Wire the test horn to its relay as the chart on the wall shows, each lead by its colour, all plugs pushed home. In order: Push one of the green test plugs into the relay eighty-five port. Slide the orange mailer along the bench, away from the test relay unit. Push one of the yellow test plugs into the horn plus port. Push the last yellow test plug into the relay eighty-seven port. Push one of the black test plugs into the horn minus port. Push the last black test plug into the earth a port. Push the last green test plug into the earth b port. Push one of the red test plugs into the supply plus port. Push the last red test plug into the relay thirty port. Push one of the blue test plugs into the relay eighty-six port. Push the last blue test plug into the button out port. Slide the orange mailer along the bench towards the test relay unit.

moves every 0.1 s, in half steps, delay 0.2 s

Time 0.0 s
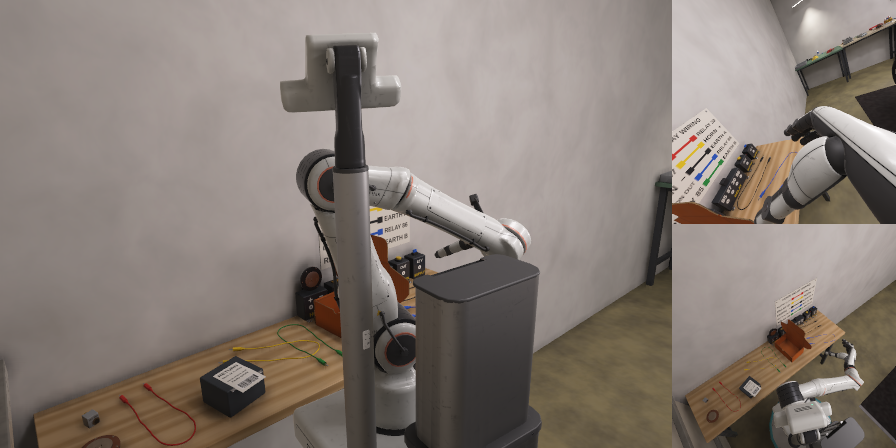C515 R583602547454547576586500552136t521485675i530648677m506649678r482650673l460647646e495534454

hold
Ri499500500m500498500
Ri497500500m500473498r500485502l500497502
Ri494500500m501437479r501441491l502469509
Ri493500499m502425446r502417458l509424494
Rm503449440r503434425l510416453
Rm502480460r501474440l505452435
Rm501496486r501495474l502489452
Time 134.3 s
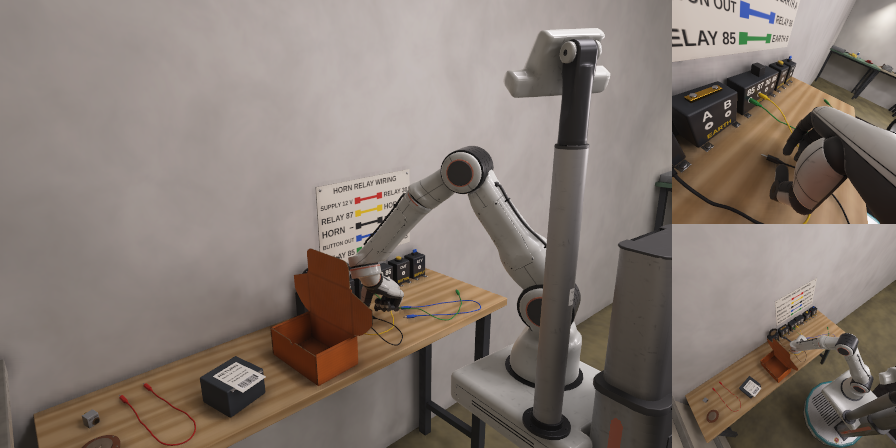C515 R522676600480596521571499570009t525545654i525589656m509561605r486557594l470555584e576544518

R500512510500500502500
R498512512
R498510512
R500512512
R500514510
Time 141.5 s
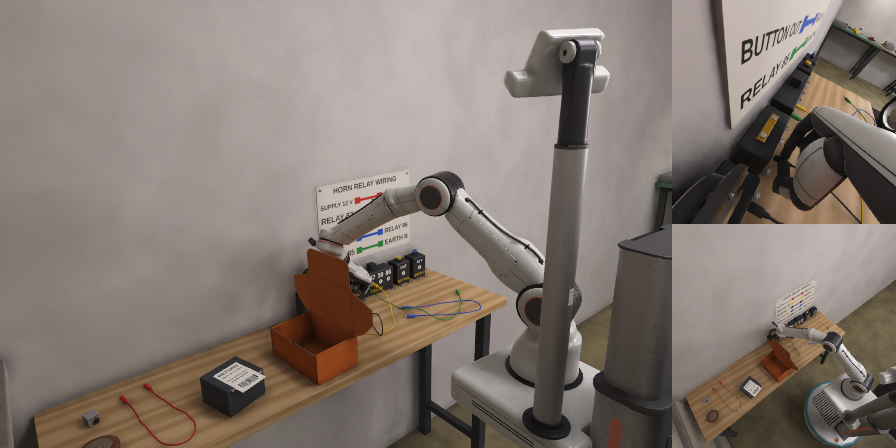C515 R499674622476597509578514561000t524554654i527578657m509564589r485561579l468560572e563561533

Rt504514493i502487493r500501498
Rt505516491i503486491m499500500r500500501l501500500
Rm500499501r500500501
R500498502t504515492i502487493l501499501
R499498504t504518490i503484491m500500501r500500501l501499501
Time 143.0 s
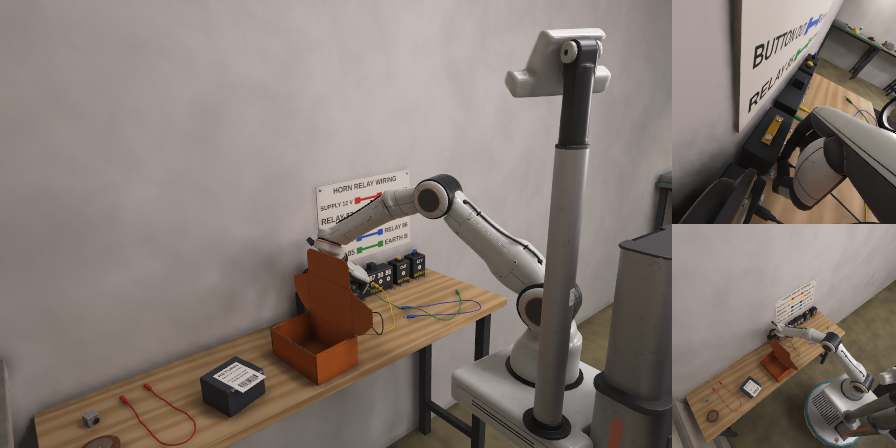C515 R498674623476597509578514561000t525554654i526578656m509564589r486562579l468560572e562563534

hold
R494494509
hold
R494494511
R492492511
hold
R492492513
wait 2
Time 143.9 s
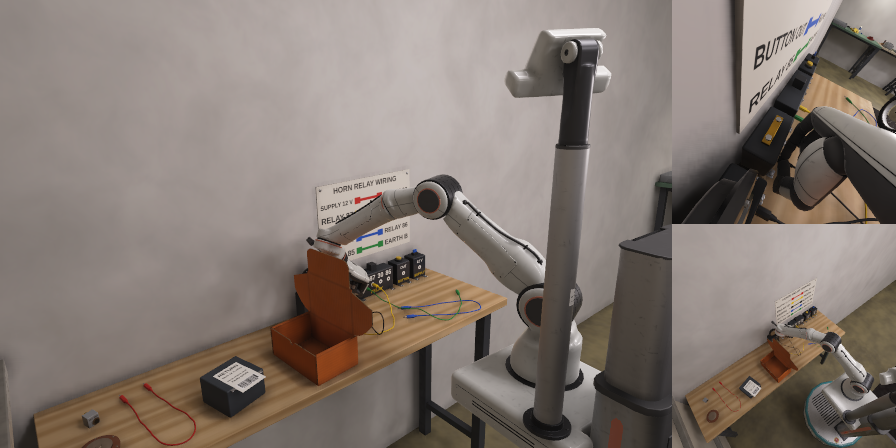C515 R498674623476597510579514560000t524554654i526578657m509564589r486562579l468560572e562564534

R495494507
R498494502
R500494500
R502494498
hold
hold
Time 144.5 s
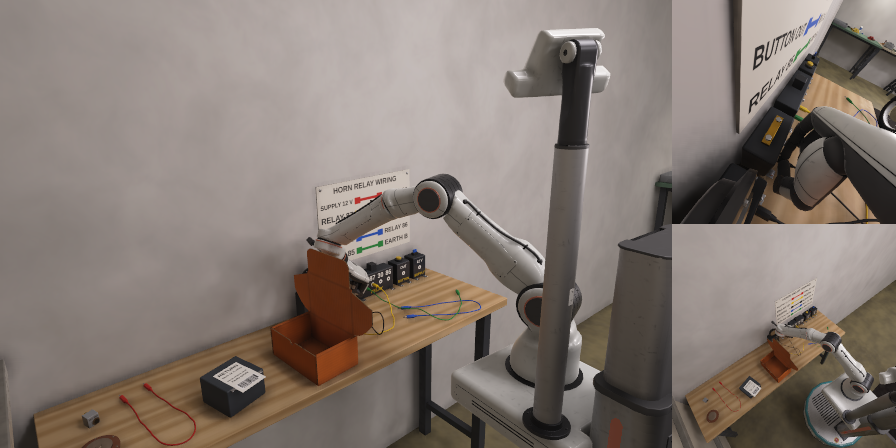C515 R498674623475596510578514561000t524554654i526578657m509564589r486562579l468560572e562563534

hold
Rt505527484i506474482
Rt502513493i502486492
Rt500499500i501500500
Ri500501500
Rt500498500i500502500
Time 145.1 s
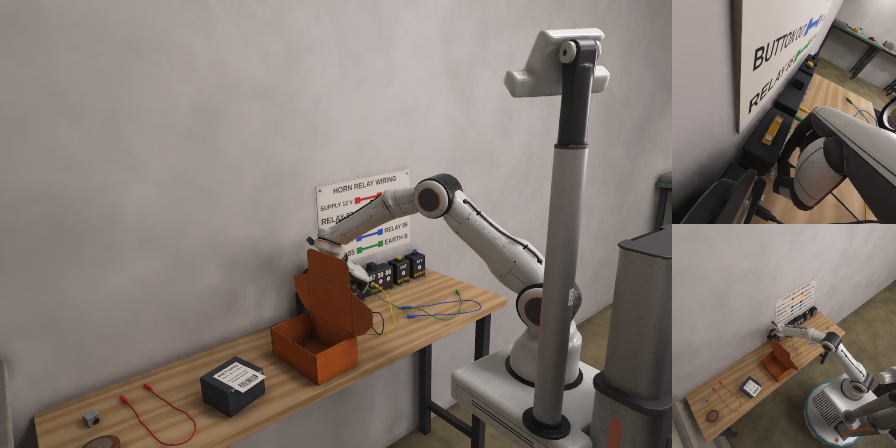C515 R498674623475596510578514561000t524553655i526578657m509564589r486562579l468560572e562563534

R502500498t500498500i500502500
R502500498t500496500i500503500
Rt500493500i499509499m500498507r500500504l500499502
Rt501495500m500499508r500497508l501497507
Rt501497500i499504500m500500508r500494507l501498505
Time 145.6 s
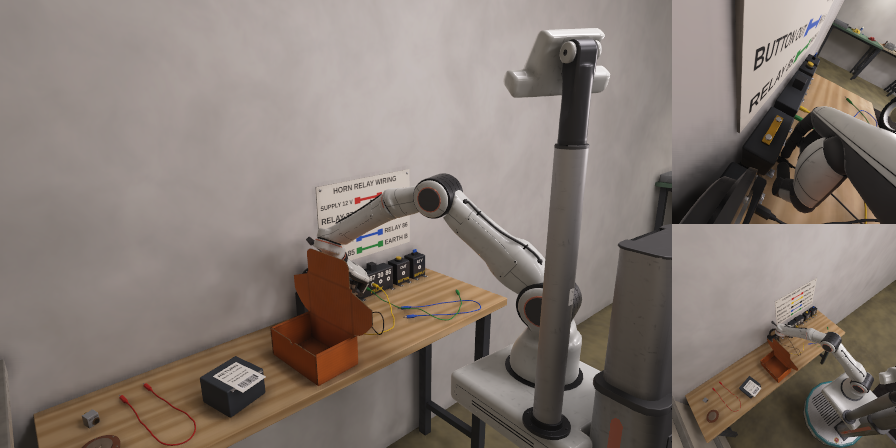C515 R497674623475596510578514561003t523549654i526582657m509564589r486562579l468560572e562563534

Rm499500508r500497507l501498507
R504494499m499499507r500501505l500500504
R507490497m500499505r500501505l500500504
R509482495
R511476494m500500502r500499502l501500502
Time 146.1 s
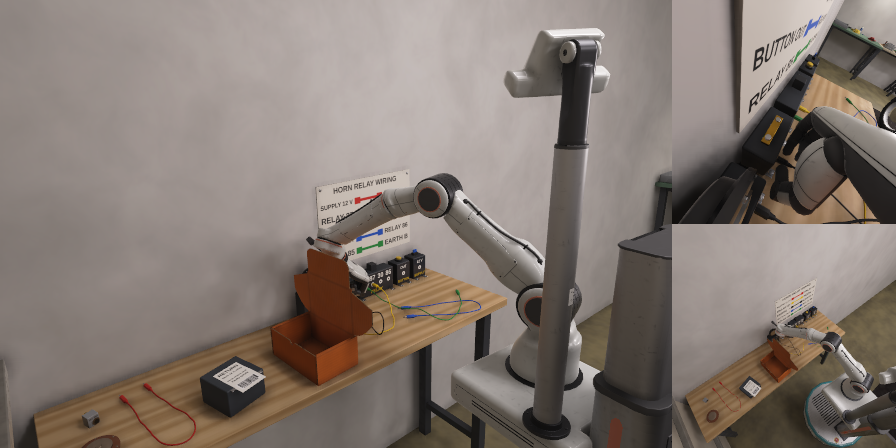C515 R498673623475596510578514561009t524545654i525589657m509562603r486558591l469557581e562563534

R521468493500502500500l501499501
R537460494502506500500l501499501
R564464502506512501500l501499501
R595480513510520502500
R610494520512526502500
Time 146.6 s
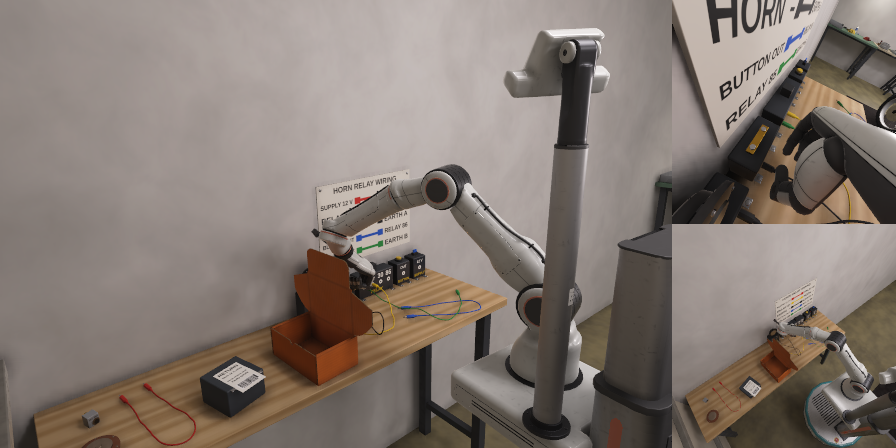C515 R504665622475596512580513559009t524545654i525589657m509562605r486557594l470556584e567557531

R616500523510528502500
R614502522508528499500
R614500522508526499500
R614502520507524497500
R613504518505524497500
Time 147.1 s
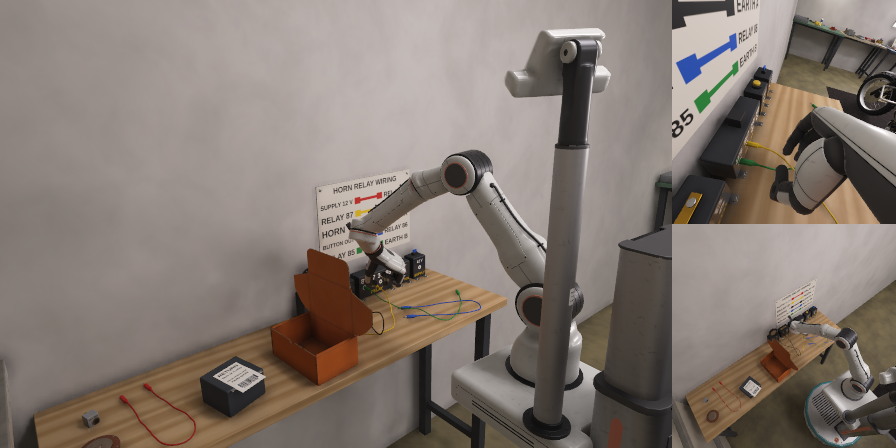C515 R534664628478594526591510539009t524545654i525589657m509562605r486557594l470555584e578548530

R613508518503524494500
R613510518501522494500
R613510516499522494500
R611512514497522493500
R611512516497522491500
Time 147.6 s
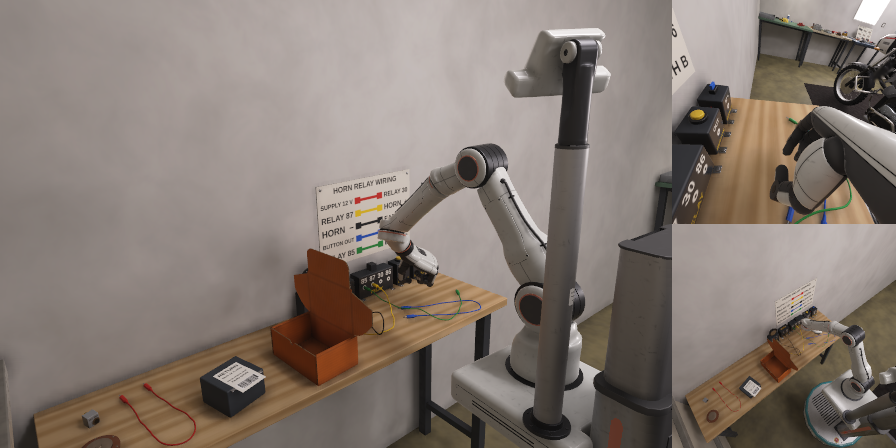C515 R566666634487594533598507519009t524545654i525589657m509562605r486557594l470555584e588545532

R613512514495522491500
R601516512495518493500
R585524514495516493500
R557530513497512493500
R531534511499506496500
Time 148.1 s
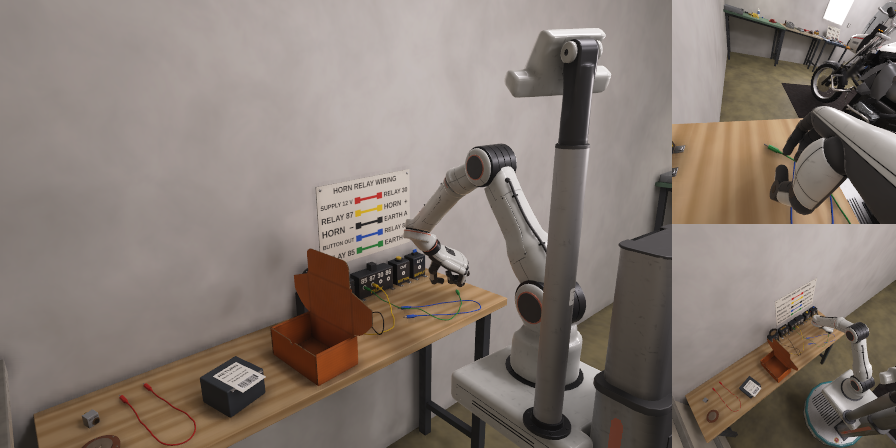C515 R596671638497595530600503501009t524545654i525589657m509562605r486557594l470555584e595546538

R511526506
hold
R500498500
hold
hold
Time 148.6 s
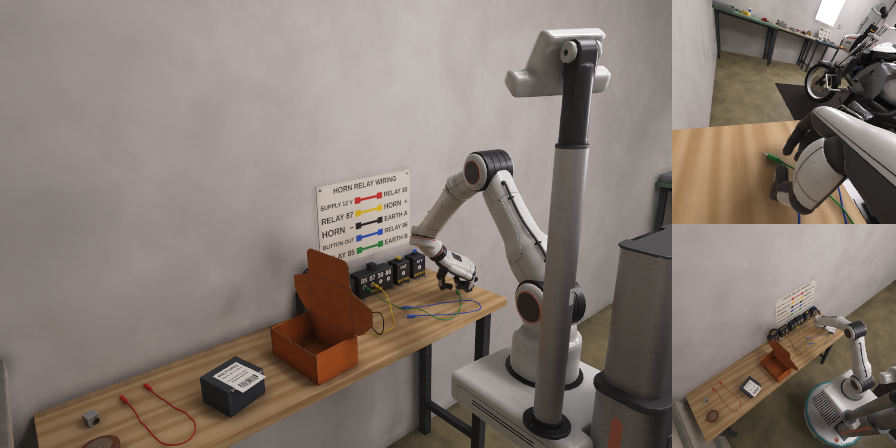C515 R602677640501596529600500497009t524545654i525589657m509562605r486557594l470555584e596550544

hold
hold
R498498498
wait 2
R502500498
R504504503
R507510507500502500500
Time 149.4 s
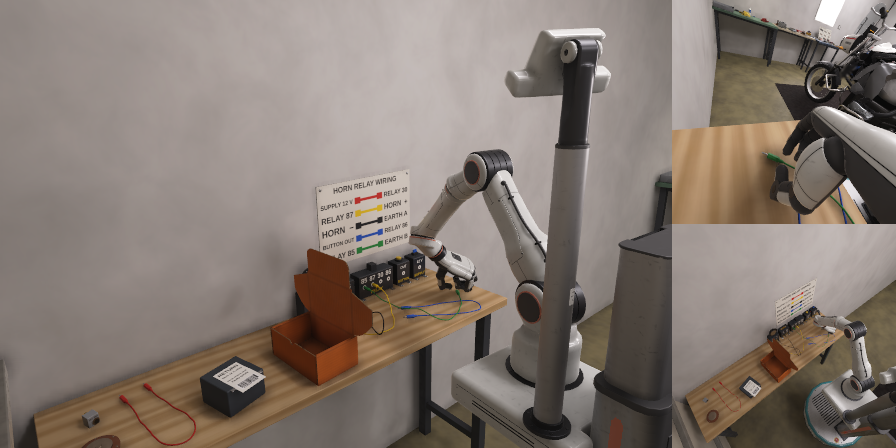C515 R602677640501596529600500497009t524545654i525589657m509562605r486557594l470555584e596550544

R509512509
R511512508500502500500
R511510510
R509510509502502500500
R503512505
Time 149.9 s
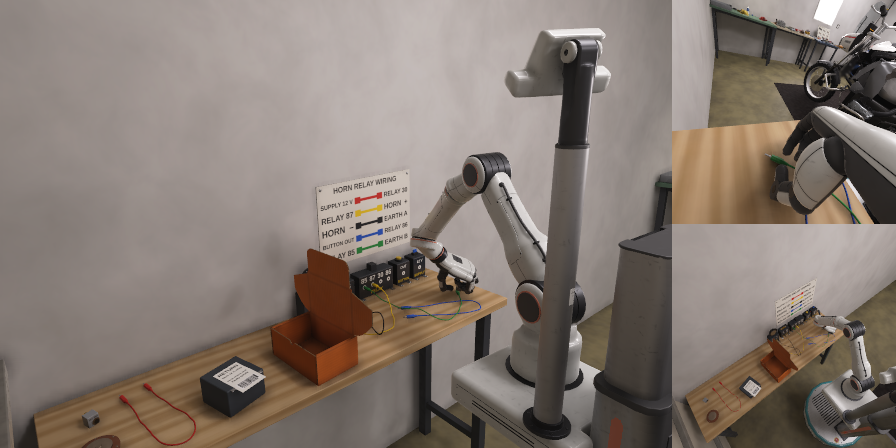C515 R604680642501596529600500495009t524545654i525589657m509562605r486557594l470555584e596552547

R502514500
R500512498500500500500
R500510498
hold
R500502498
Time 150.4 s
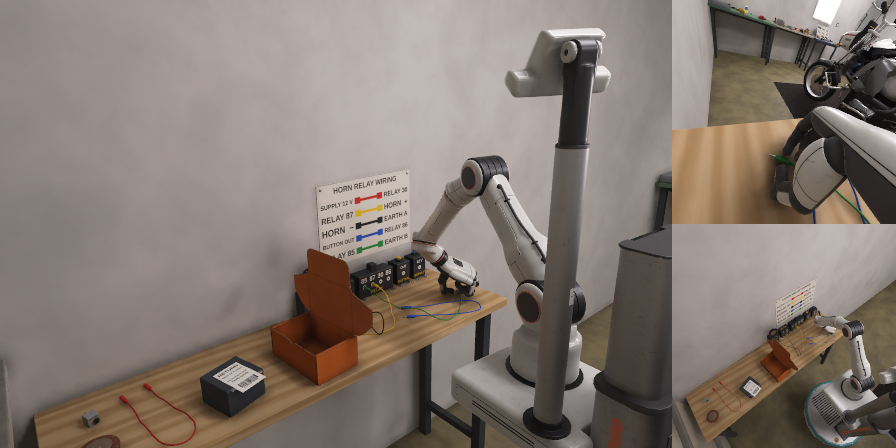C515 R605684644502596529600500494009t524545654i525589657m509562605r486557594l470555584e596555549

Rt500502500i500497500
Rt500504500i501495500
Rt500504500
Rt500503500i501495500
Rt500502500i500495500
Rt500502500i500495500
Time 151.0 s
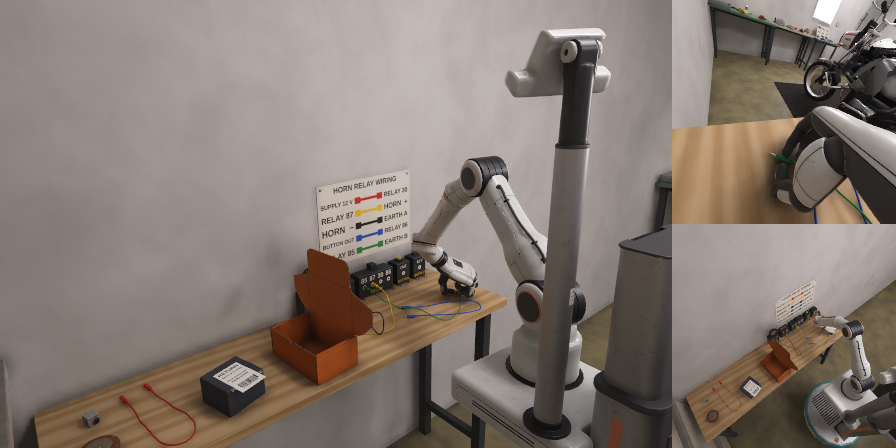C515 R604684644502596529600500494004t525548654i526585657m509562605r486557594l470555584e595555550

Rt499503500i500495500
Rt500499500i499500500
Rt501509496i502491495m500500498r500500498l500500499
Rt503520489i504480487m500499495r500500496l500500496
Rt504528484i506474482r500500496l501501496
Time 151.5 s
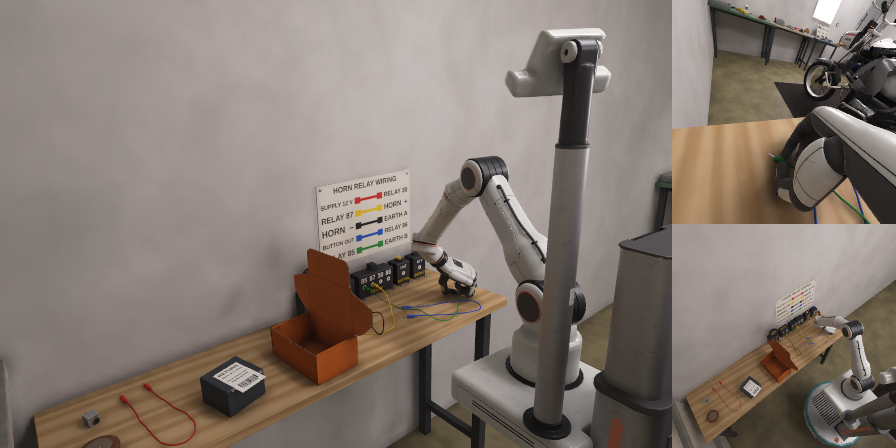C515 R604684644502596529600500494000t524551654i526579657m509562605r486557594l470555584e595555550

Rt504526486i505477484m500500495r500500496l501501496
Rt503523488i504479487m500500495r500500496l501501496
Rt503519491i504482490m500500496r500501496
Rt502515493i503486492m500500496r500501496l500501497
R502498498t502512495i502488494m500500496r500501496l500501497
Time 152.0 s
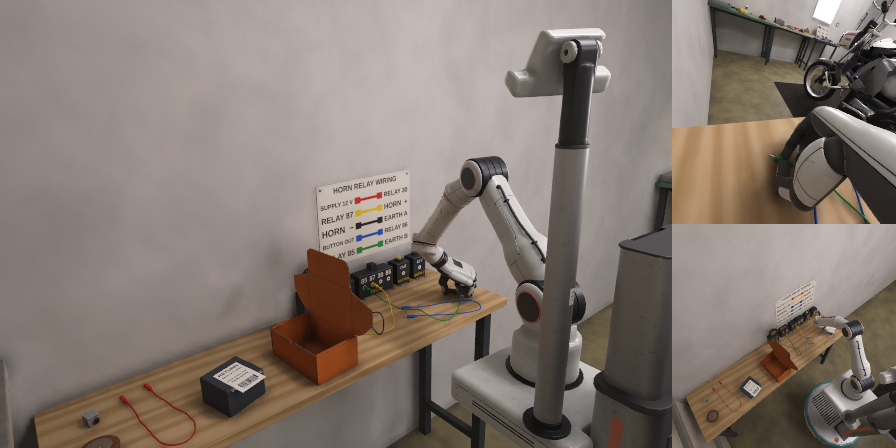C515 R604684644502596529600500494000t524553653i526577655m509561598r486557588l470557578e595555550

R502492498t502513494m500500496r499501496l500501497
R500482498m500501496r499501496l500501497
R496460497
R493434495502498500500m500502498r500502498l500501499
R482408489504494503500t503514493i503486492m500502499
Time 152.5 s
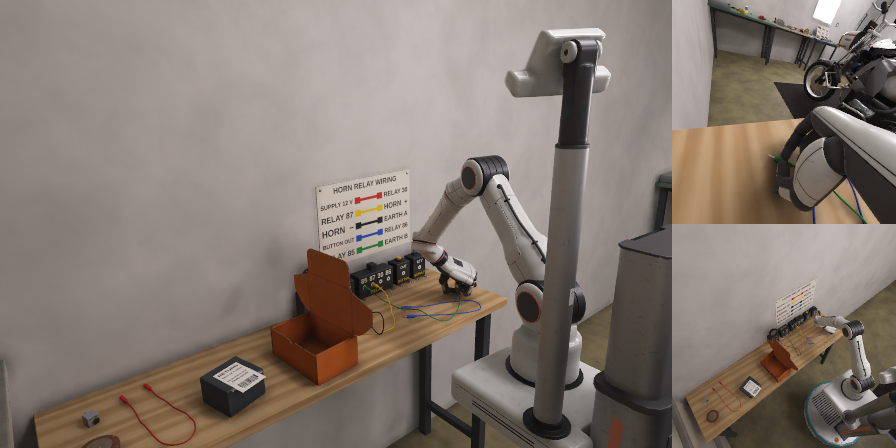C515 R605683644502596529600500494000t524553654i526577656m509562591r486558581l469558573e596554549

R470394483506492503500t502513494i502488493r500502499
R461388480508492503500t503516492i503485491
R455392477507492505500t503519490i504482489
R452396472507490507500t504522488i505480487
R448396469507488507500t504524486i505477485
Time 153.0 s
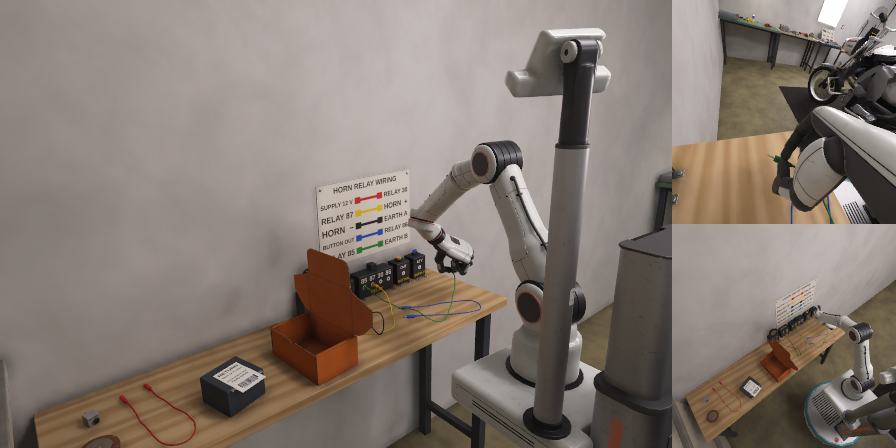C515 R598658640498594534600502500000t524553654i526577656m509564589r486561579l469559572e599542534

R447400465507488507500t505527484i506475483
R444404461507488507500t505528483i506474481
R436410455507488507500t505530482i506472481
R432418446505490507500
R429426440503492509500
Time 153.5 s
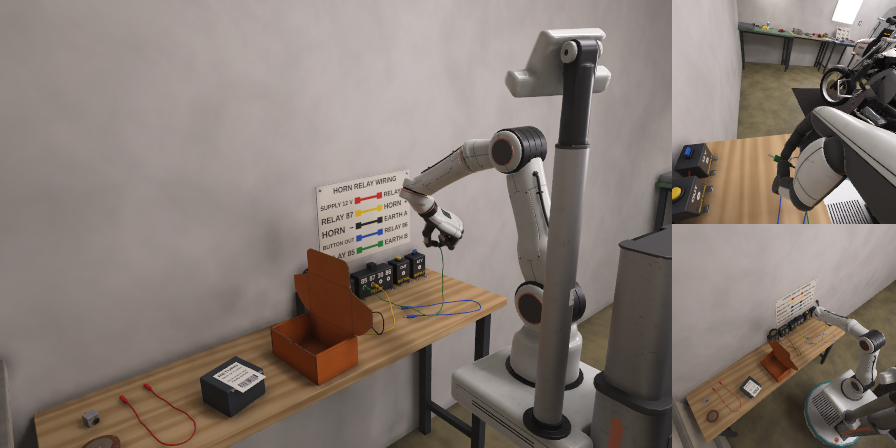C515 R583630632488591540599508511000t525553654i526577656m509564589r486561579l469559572e604533514

R427436436501492508500
R422442431500494510500
R418448428500494510500
R417454426499494508500
R417458426499494508500
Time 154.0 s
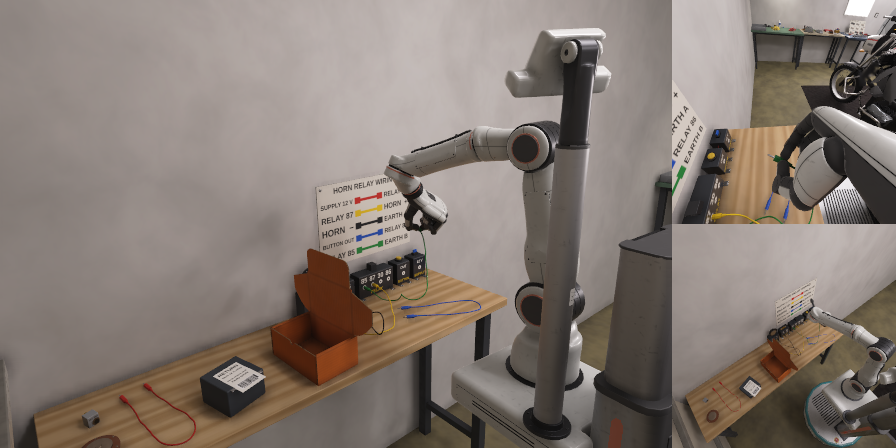C515 R562610615479588542597514518000t525553654i526577657m509564589r486561579l469559572e608530500

R415464424499494508500
R413472423497494508500
R412496431495490505500
R414522446495484503500
R430562479492482501500
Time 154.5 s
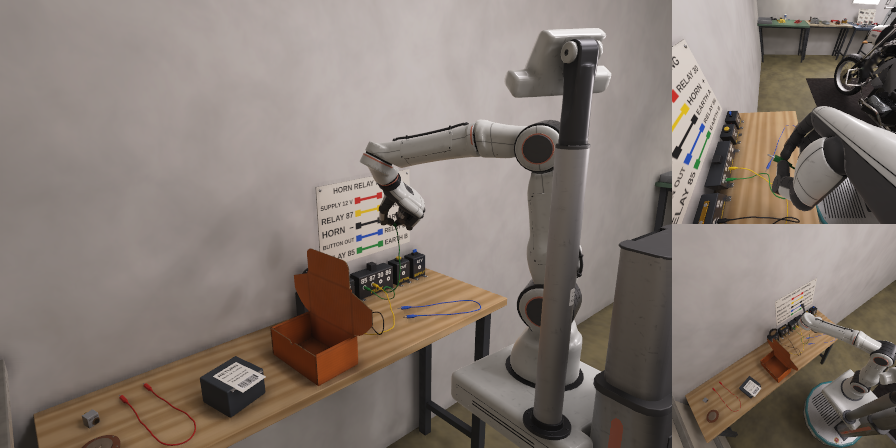C515 R539599594472587541595520523000t525553654i526577657m509564589r486561579l469559572e609529496

R447594512490480496500
R468608535493478493500
R483610544493480493500
R492610549493482493500
R496610552493482493500
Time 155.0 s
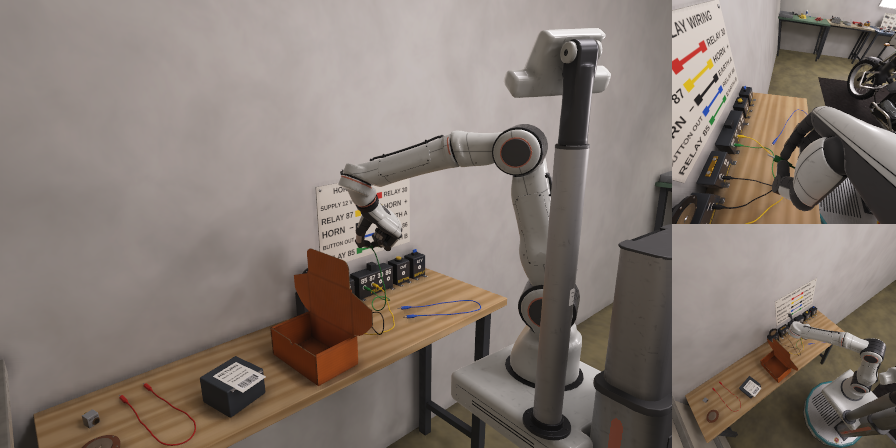C515 R521618591469590531591519537000t525553654i526577657m509564589r486561579l469559572e598532502

R496610552495482495500
R496608552495482495500
R497608554495482495500
R495606556497482495500
R494594552499486496500
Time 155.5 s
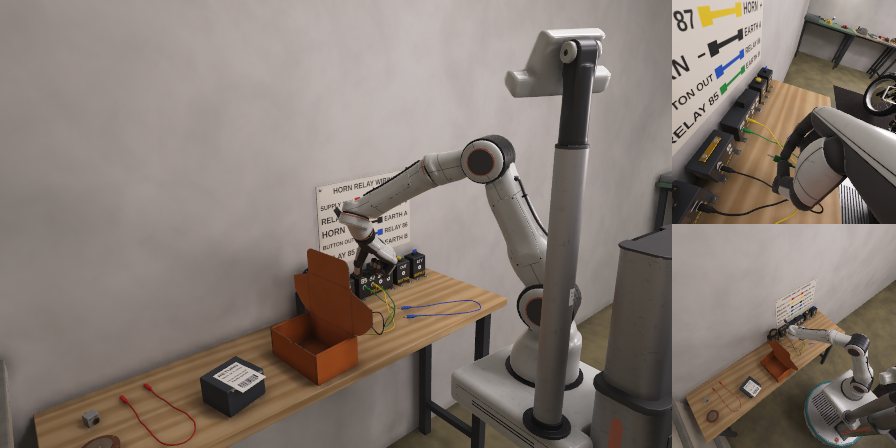C515 R518648604471594520585515551000t525553654i526577657m509564589r486561579l469559572e584539514

R489574545498490498500
R486552538500494500500
R487534530502496500500
R493516517
hold
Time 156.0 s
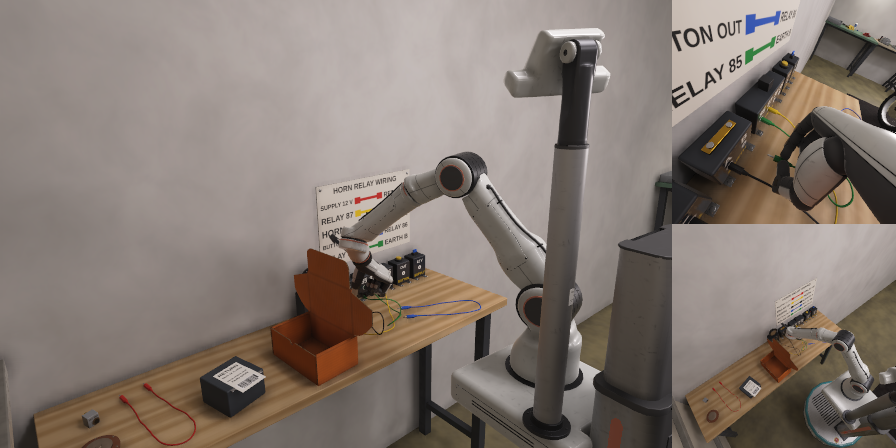C515 R515671617473595513579514560000t525553654i526577657m509564589r486561579l469559572e574549527

Rt505528483i506474482
Rt504524486i505477485m500501498r499502498l500501499
Rt504520489i504481488m500501496r499501497l500501498
Rt503516492i503485491m500501497r499502497l500501498
Rt503514493i503487493m500500499r500501499
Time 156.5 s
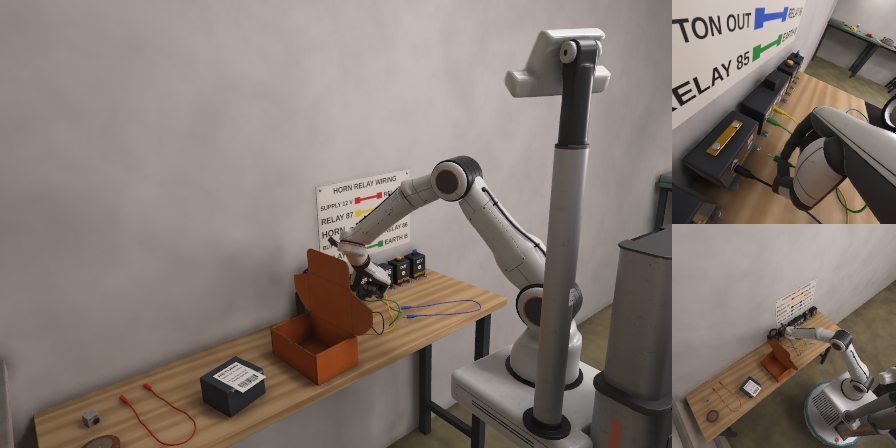C515 R514673619473595514579514560000t525553654i526577657m509564588r486561579l469560572e572551529

R504498501m500499502r500500501l501499501
hold
hold
hold
hold
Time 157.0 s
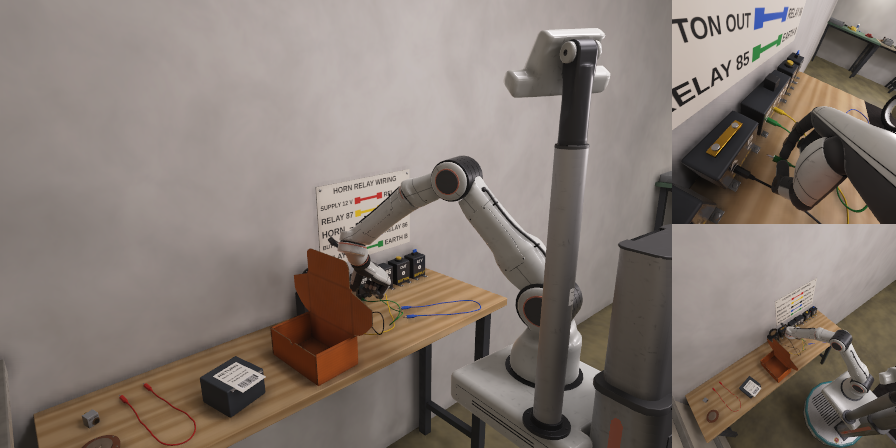C515 R514673619473595514579514560000t526553655i528577657m509564587r486562578l468560571e572551529

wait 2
R494500509496506497500
R487502520494510497500
R484502524494510497500t503516492i501485491m500500501r500500501l501500501
R487500520494508497500t503519490i502482489
R489498517t503522488i502479487m500500501
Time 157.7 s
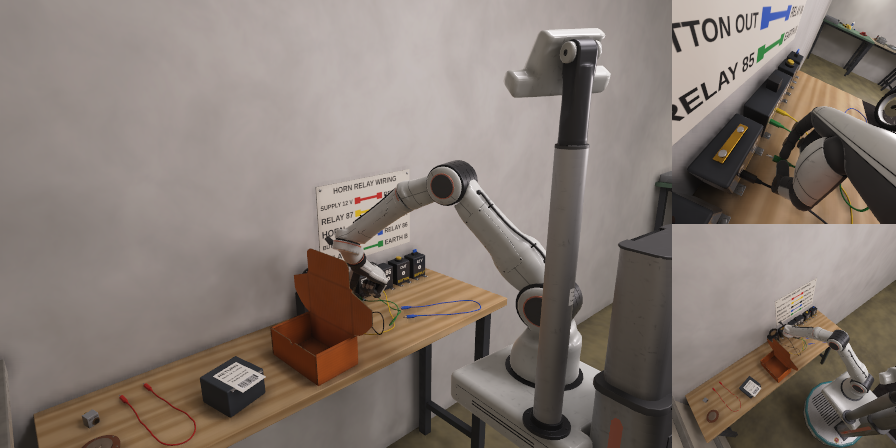C515 R512674622475596512582514556000t526553655i528577657m509564588r486562578l468560571e570554531

R494498511t504525486i504477485
R497498506502500500500
Rt503520489i504481488m500501498r500501498l500500499
Rt503516491i503485491l500501498
Rt503514492i503487492m500500499l500500499
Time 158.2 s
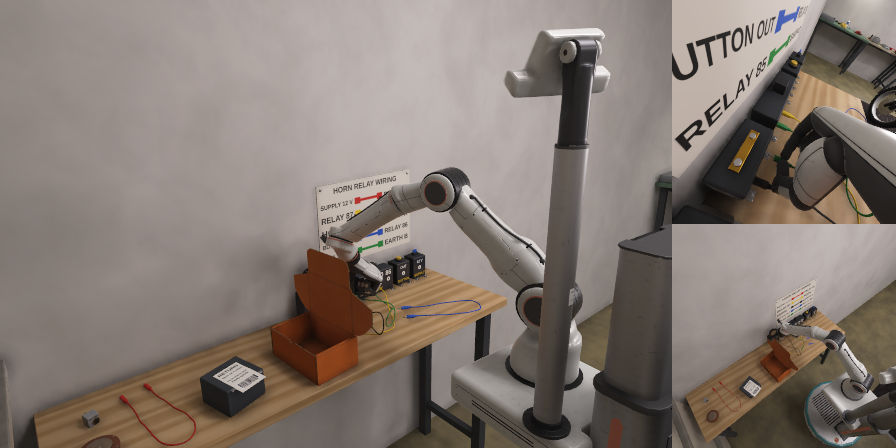C515 R510674625477597511583514554000t525553655i526577657m509564589r486561579l469560572e567559535

Rm500499501r499500500
hold
hold
Rm500500501r500500501l501500501
hold
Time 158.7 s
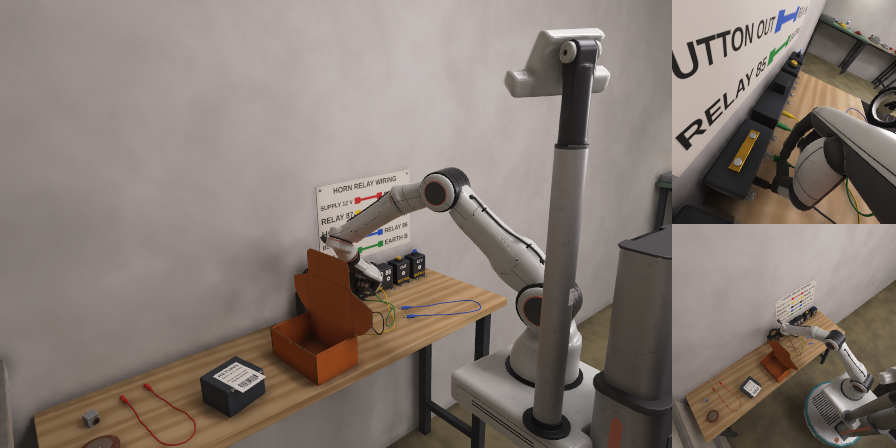C515 R510674625477597512583513554000t526553655i528577657m509564588r485562578l468560571e567559535

hold
R504496501500492502500
R504496501502484502500
Rt502516492i501485491
R502496500t503519490i502482489
R499496504500500500500i504483490
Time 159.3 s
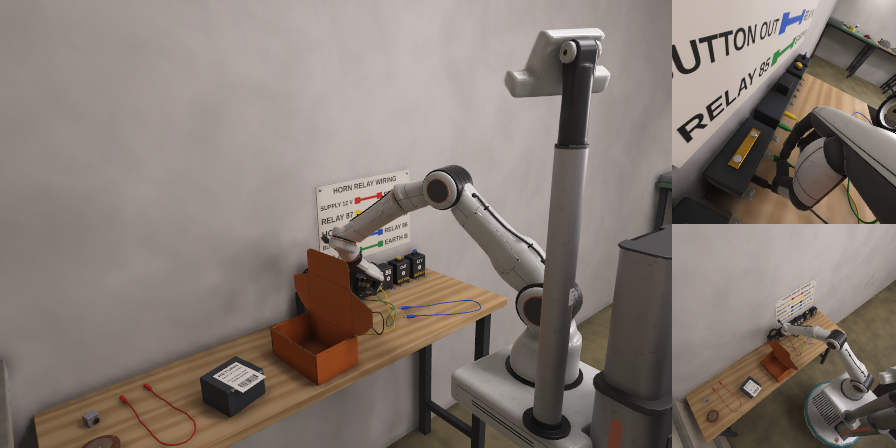C515 R510674625475596510579514560000t526553655i527577657m509564589r485562579l468560572e568558534

R497498508t503515492i503487492m500500499
R497498508t502515492
R497498508m500500501
R497498506m500500501
R497496506t503516491i502485491
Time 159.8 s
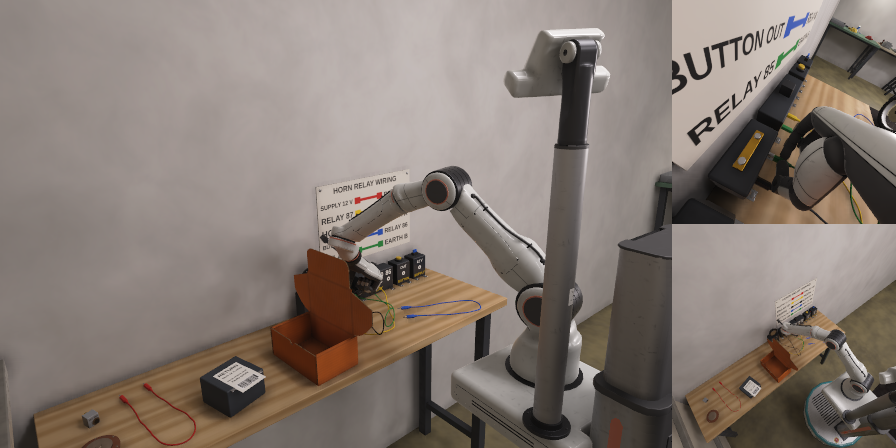C515 R509673627476596510579514560000t526553655i527577657m509564588r485562579l468560572e568558535

R497496504t503519489i502482489
R497496504t504522488i503479487
Rt504525486i502476484
Rt505528483i504474482
Rt506530481i506472480
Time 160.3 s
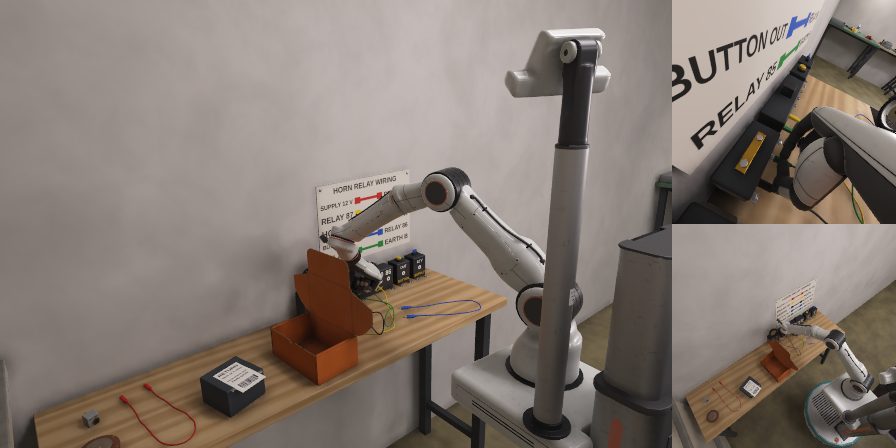C515 R508673628475596510579514560000t525553655i526577657m509564589r485562579l468560572e567559535

Ri506472480
hold
R499496504
R497498506
R495498507
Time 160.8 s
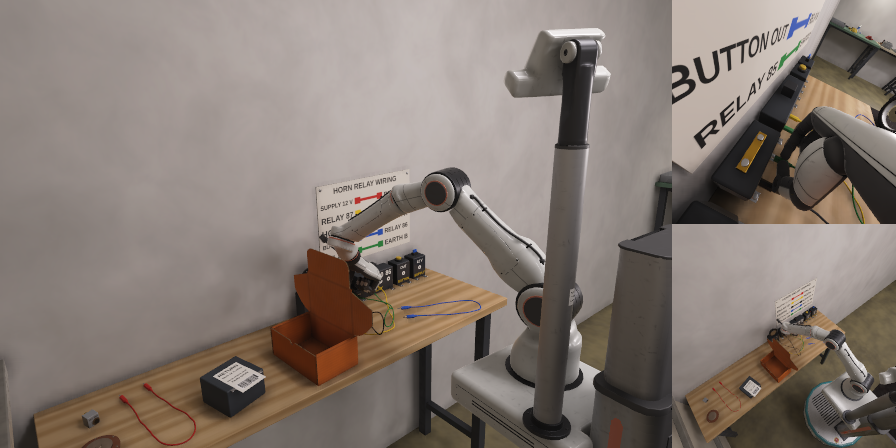C515 R508674628476596510579514560000t525553655i526577657m509564589r485562579l468560572e567559535

R497498506
R497496508
R494496509
R492496509
R492496511
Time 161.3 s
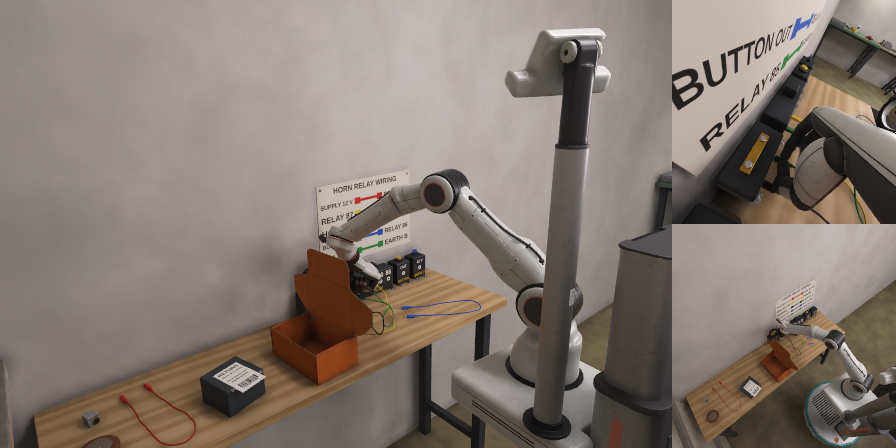C515 R508674629476596510579514559000t524553655i526577657m509564589r485562579l468560572e567560536

R492496513
R492496513t505529482
hold
hold
R494494509
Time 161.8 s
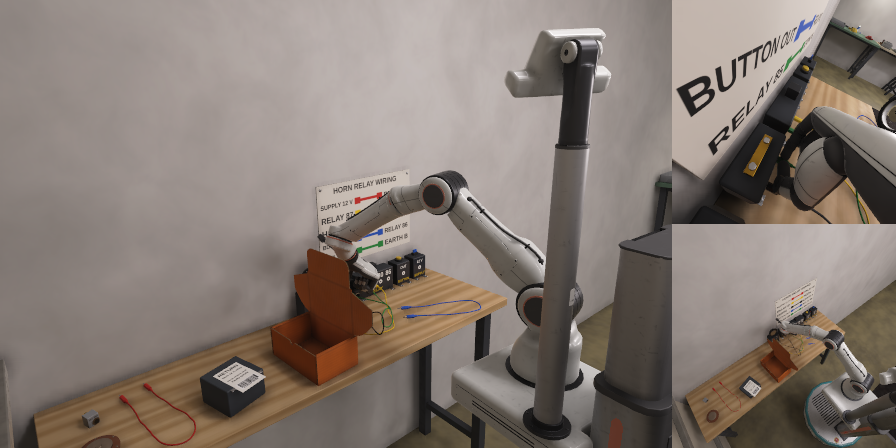C515 R507674630476596510579514559000t524553655i526577657m509564589r485562579l468560572e566562537

R492494509
R492494511
hold
R492494511
hold
R492494511
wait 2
R495496505
R498496502
R500496500
R502496498
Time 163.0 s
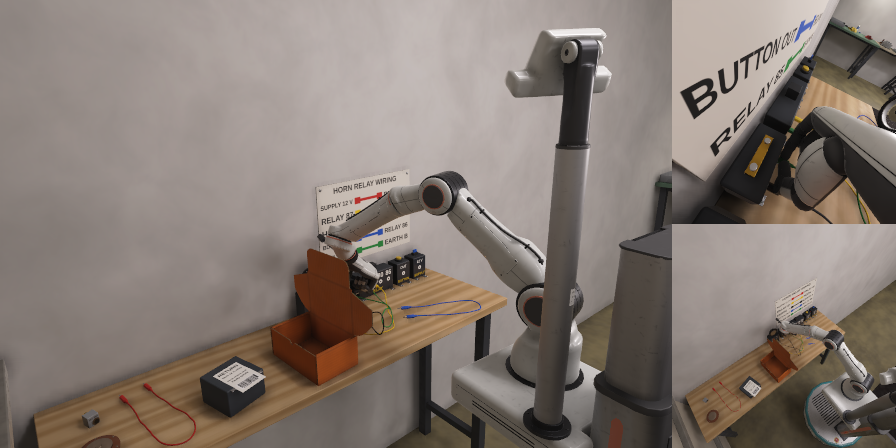C515 R506674630475596511579514559000t523554654i526578657m509564589r485562579l468560572e566562537

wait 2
Rt505523487i505478485
Rt501508496i501492496
Rt500499500i500501500
Rt500499500
Rt500498500i500502500
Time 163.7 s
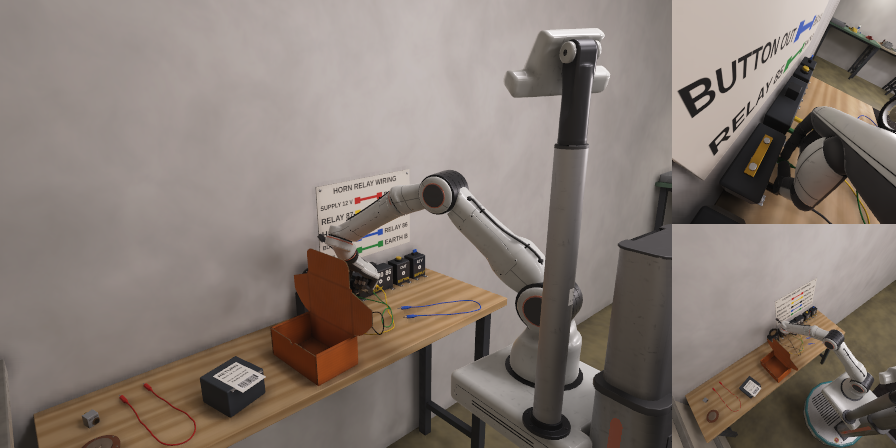C515 R507674630475596511579514560000t523553655i526578657m509564589r485562579l468560572e566561537

Rt500497500i500502500
Rt500494500i499507500m500499503r500499502l500499502
Rt501493500i499509499m500499508l502496504
R502498498t501496500m500499508r500499506l502496508
Ri500502500m500500509r500497510l501499505
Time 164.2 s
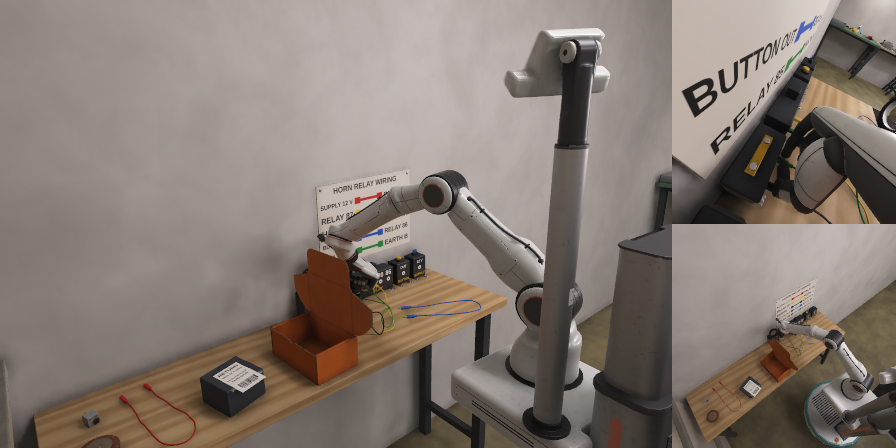C515 R506673630475596510579514560005t523548655i525584657m509563591r486561580l468559573e566561537

Rt501500500m500499508l501500503
Rm500498505r500500504l501500502
Rm499500503r500500503l500500502
R504492499m499500502l500500502
R507486497r500499502l500500502
